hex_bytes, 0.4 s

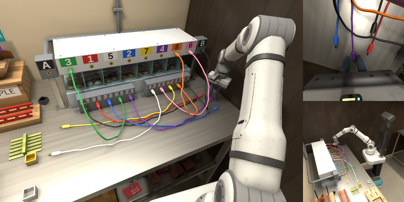R 386 572 745, 0 100 0, -78 0 63, 21. Base. Camera 615, 5 65 75, 100 -7 0

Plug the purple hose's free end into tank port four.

80C8099368017FF81CCED800800800
